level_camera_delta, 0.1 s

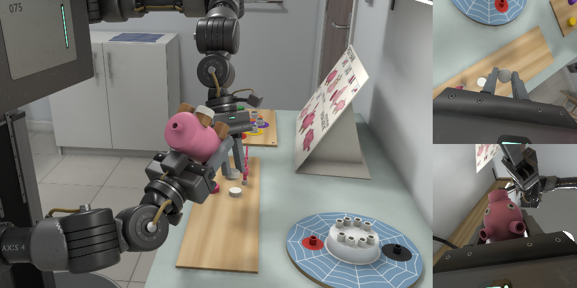R -9 306 723, 52 -42 74, -82 0 58, 65. L 38 421 831, 18 90 -40, -76 -13 -63, 29. Camera 1305, 0 40 92, 100 -1 0

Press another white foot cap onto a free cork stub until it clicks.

R500500500500500500490 L504440483485491513471
